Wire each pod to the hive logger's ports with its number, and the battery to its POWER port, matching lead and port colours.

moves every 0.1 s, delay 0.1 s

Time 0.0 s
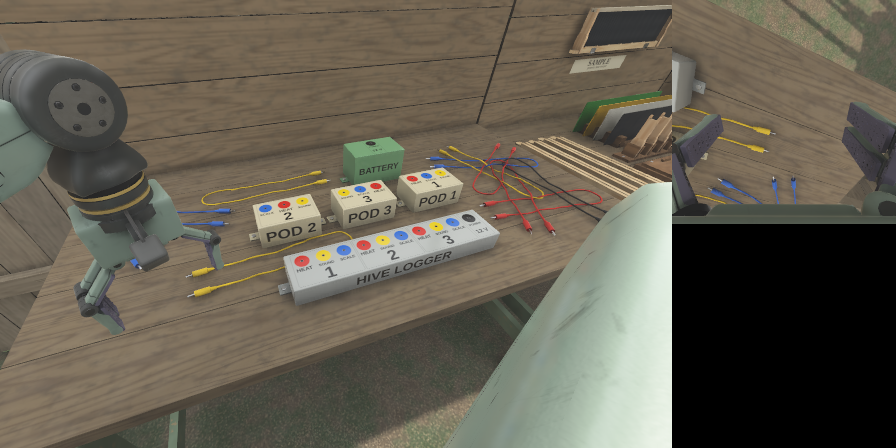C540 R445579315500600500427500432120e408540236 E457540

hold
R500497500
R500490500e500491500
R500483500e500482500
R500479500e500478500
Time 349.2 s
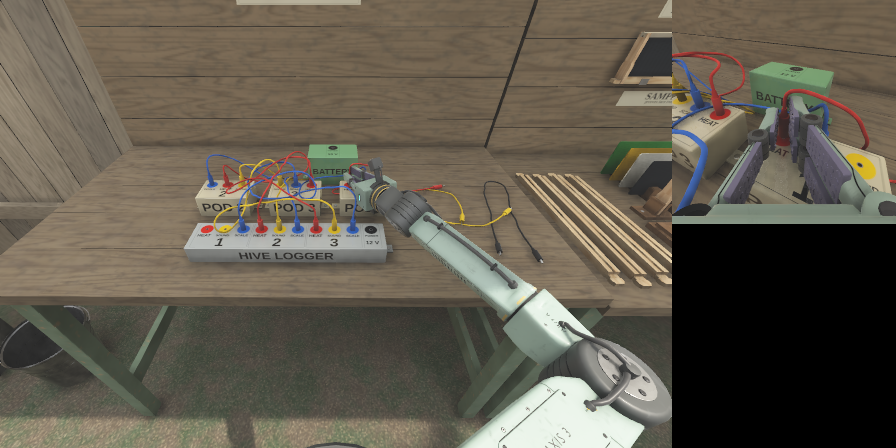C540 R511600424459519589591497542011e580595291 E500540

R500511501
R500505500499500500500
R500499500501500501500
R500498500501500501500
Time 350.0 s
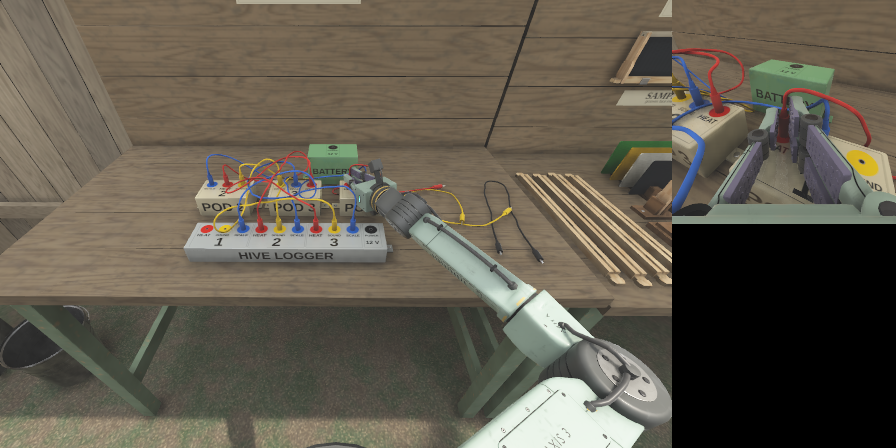C540 R511601424459518589591497542011e580595290 E500540

hold
hold
R500501500
hold
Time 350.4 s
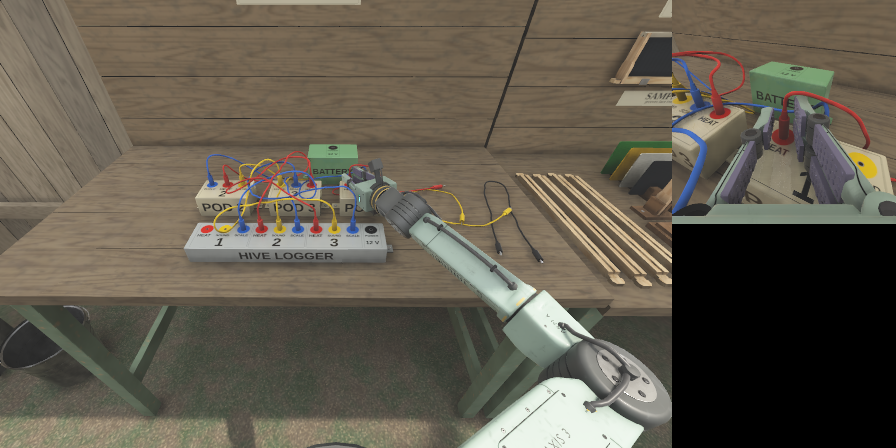C540 R511601424459518589591497542025e580595291 E500540

hold
hold
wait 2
R505494489
R510488479499500501500
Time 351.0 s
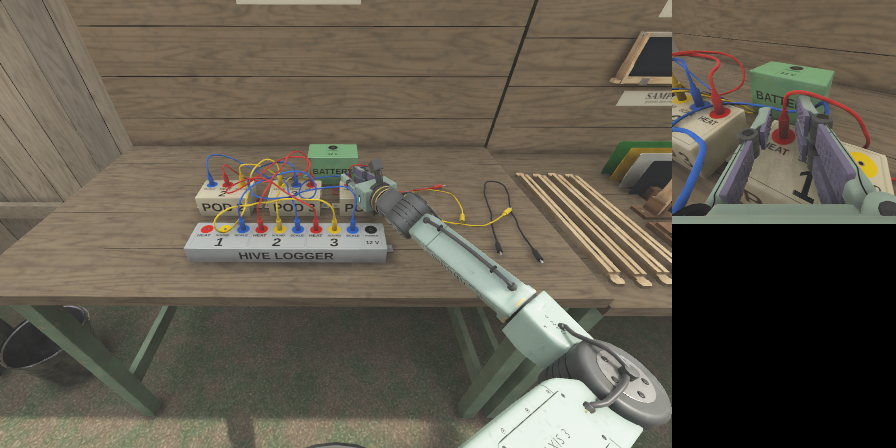C540 R511601424459518589591497542026e580596290 E500540

R512479473496501505500e513484476
R511475473492503509500
R507477480487505514500
R503481488484506518500
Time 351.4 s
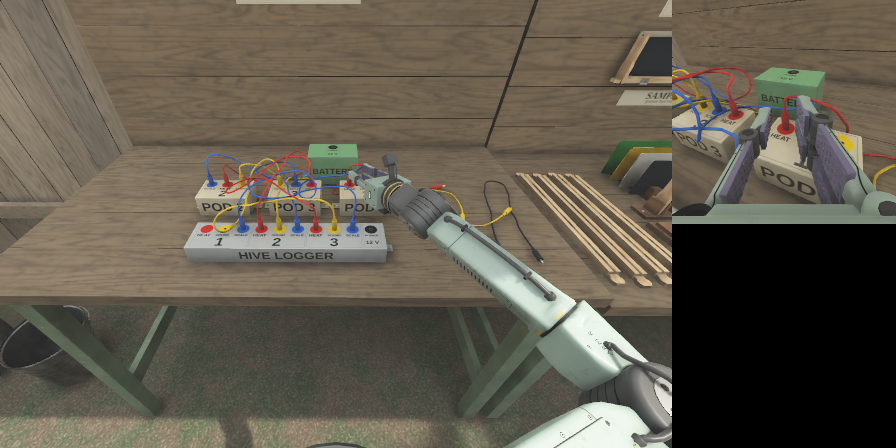C540 R516592413460521589592509539026e585590281 E500540

R500485494483508520500
R500486496482509521500
R498487498483510520500
R498487499483511520500
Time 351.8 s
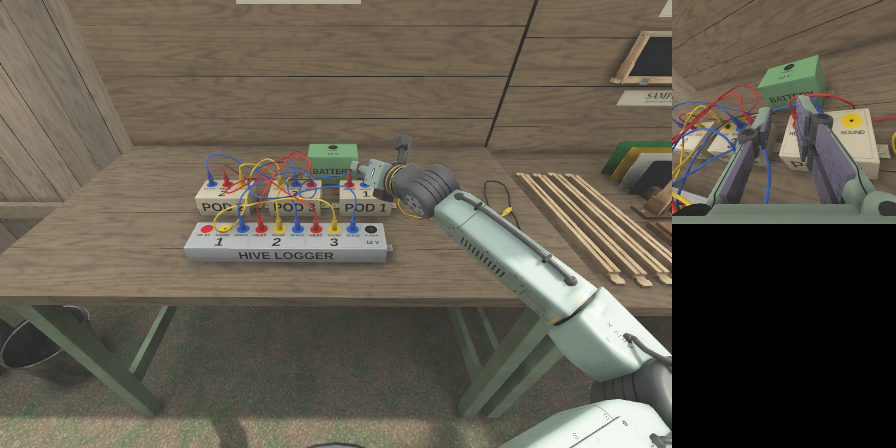C540 R516585410463532587587544521026e585585281 E500540

R497488500483511519500
R498489501484512519500
R496490501484513519500
R496491501484513519500
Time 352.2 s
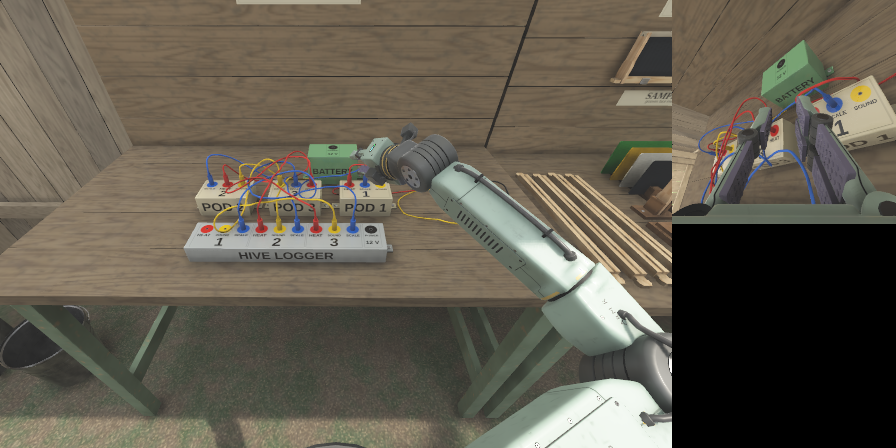C540 R515580410467543584572569493026e583581286 E500540

R496492502484514518500
R496493503485515518500e492483515
R495494503485516518500e492482514
R495494503485516517500
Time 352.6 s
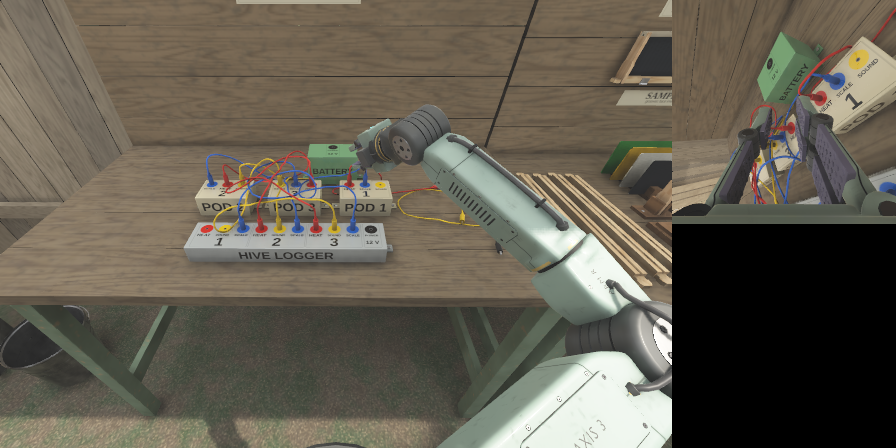C540 R513577411471554579546580462026e580576292 E500540

R495495504486517517500
R495496504486518517500
R494497503486518516500
R495497503487519515500
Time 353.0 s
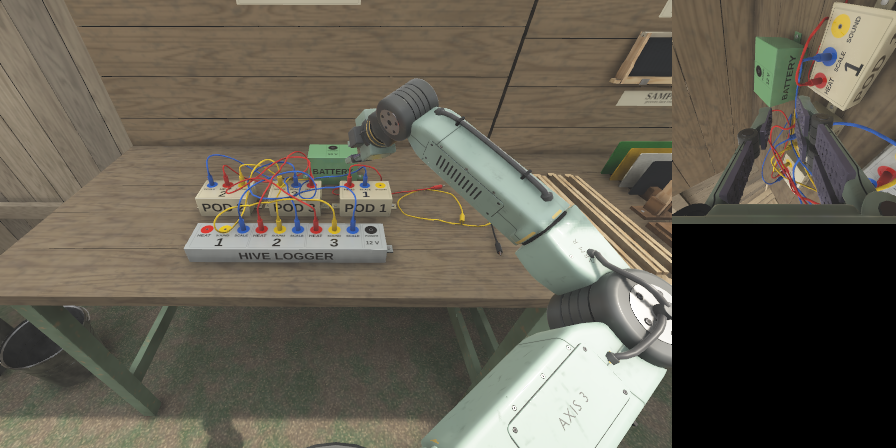C540 R511575412475564573512577437026e576570299 E500540

R495498504487520515500e489485512
R494498504487521515500
R494499504488521514500
R495500504488521514500
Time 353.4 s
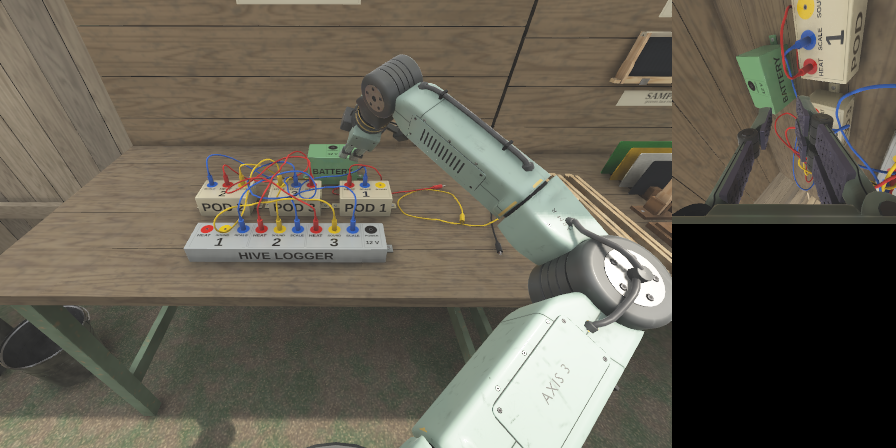C540 R508574414481572566475562425026e571564305 E500540

R495501504489521514500
R495501503489521513500e486490513
R495502503490521511500e487488510
R496502503491519509500
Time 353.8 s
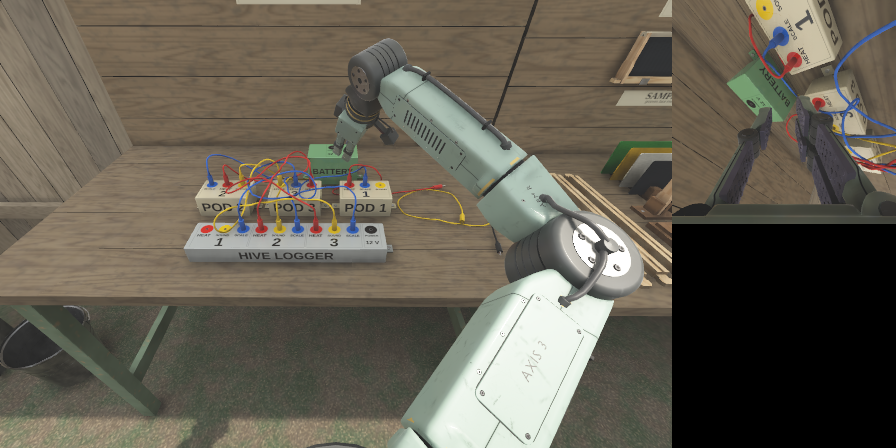C540 R506574415485580558441541430026e565561311 E500540

R496503502492517508500
R496502502494514507500
R498501501497509504500
hold
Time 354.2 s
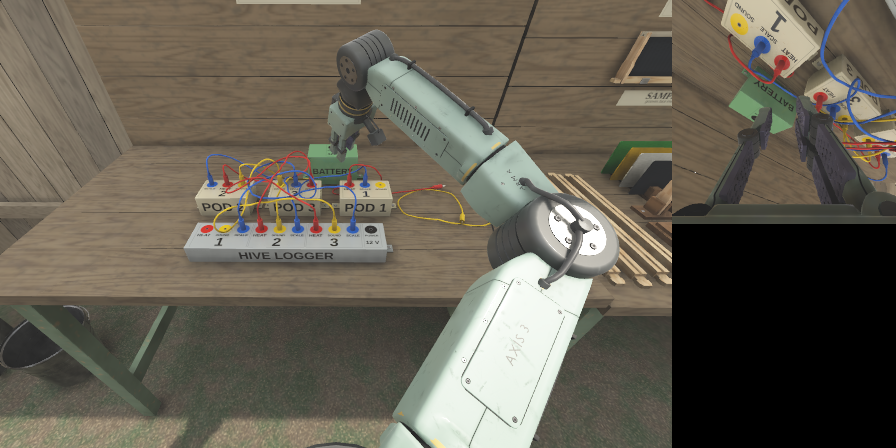C540 R505575416489584553423527442026e560558315 E500540

hold
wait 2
R501500500
R501500501
hold
